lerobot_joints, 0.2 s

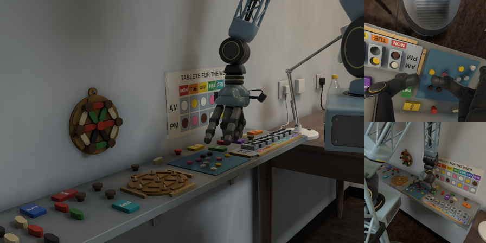R joints 56 31 32 137 -25 22 -87, 449 -169 53, 1 12 -99, 11 99 12, 24, tips 0 -25 157, 30 124 157, 0 22 160, -30 125 157. Torso joints 490. Camera 169 947 340, 37 -91 -19, -93 -37 -4
{"j1.pos": 55.9, "j2.pos": 30.7, "j3.pos": 31.9, "j4.pos": 136.5, "j5.pos": -25.5, "j6.pos": 21.7, "j7.pos": -86.6, "grip.pos": 16, "thumb_x.pos": 0.0, "thumb_y.pos": -25.3, "thumb_z.pos": 157.5, "index_x.pos": 30.3, "index_y.pos": 124.5, "index_z.pos": 156.8, "middle_x.pos": 0.0, "middle_y.pos": 22.4, "middle_z.pos": 159.6, "ring_x.pos": -30.3, "ring_y.pos": 124.6, "ring_z.pos": 156.7, "t1.pos": 489.7}

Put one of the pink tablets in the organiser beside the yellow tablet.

{"j1.pos": 52.8, "j2.pos": 32.3, "j3.pos": 34.4, "j4.pos": 135.8, "j5.pos": -28.3, "j6.pos": 23.6, "j7.pos": -90.2, "grip.pos": 16, "thumb_x.pos": 0.0, "thumb_y.pos": -25.1, "thumb_z.pos": 157.5, "index_x.pos": 30.3, "index_y.pos": 124.1, "index_z.pos": 156.9, "middle_x.pos": 0.0, "middle_y.pos": 22.8, "middle_z.pos": 159.5, "ring_x.pos": -30.3, "ring_y.pos": 124.0, "ring_z.pos": 157.4, "t1.pos": 489.7}
